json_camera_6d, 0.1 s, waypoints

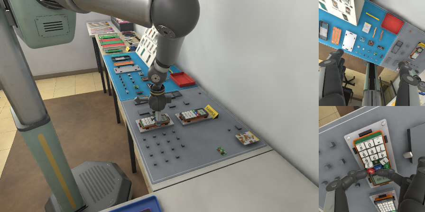R -8 69 845, 0 82 58, -9 -57 81, 19, tips 0 -19 129, 23 102 129, 0 17 130, -23 98 133. L -59 -543 1031, 0 83 56, 65 43 -63, 126, tips 0 76 145, 23 -74 147, 0 -74 147, -23 -74 147. Base. Camera 557, 0 -83 -56
{"right": {"position": [-0.008, 0.069, 0.845], "rotation": [-0.996, 0.051, -0.073, -0.089, -0.573, 0.815], "gripper": 0.019, "thumb": [0.000, -0.019, 0.129], "index": [0.023, 0.102, 0.129], "middle": [0.000, 0.017, 0.130], "ring": [-0.023, 0.098, 0.133]}, "left": {"position": [-0.059, -0.543, 1.031], "rotation": [0.759, -0.362, 0.541, 0.651, 0.428, -0.628], "gripper": 0.126, "thumb": [0.000, 0.076, 0.145], "index": [0.023, -0.074, 0.147], "middle": [0.000, -0.074, 0.147], "ring": [-0.023, -0.074, 0.147]}, "base": [0.000, 0.000, 0.000]}

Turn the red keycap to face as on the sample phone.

{"right": {"position": [-0.007, 0.070, 0.845], "rotation": [-0.997, 0.047, -0.067, -0.082, -0.573, 0.816], "gripper": 0.014, "thumb": [0.000, -0.019, 0.129], "index": [0.023, 0.101, 0.130], "middle": [0.000, 0.013, 0.130], "ring": [-0.023, 0.104, 0.127]}, "left": {"position": [-0.059, -0.542, 1.030], "rotation": [0.759, -0.362, 0.540, 0.651, 0.427, -0.628], "gripper": 0.126, "thumb": [0.000, 0.076, 0.145], "index": [0.023, -0.074, 0.147], "middle": [0.000, -0.074, 0.147], "ring": [-0.023, -0.074, 0.147]}, "base": [0.000, 0.000, 0.000]}
